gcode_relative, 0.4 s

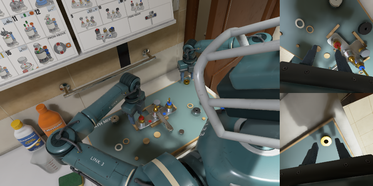R 568 -289 887, 0 0 -100, -33 -94 0, 47. L 436 114 970, 0 -1 -100, 48 -88 1, 51. Base. Camera -57 310 1661, 63 -29 -72, -50 -86 -9

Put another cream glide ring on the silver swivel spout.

T2 G91 G1 X-14.4 Y80.2 Z-50.1 A0.1 B-0.1 C20.0 S50.5
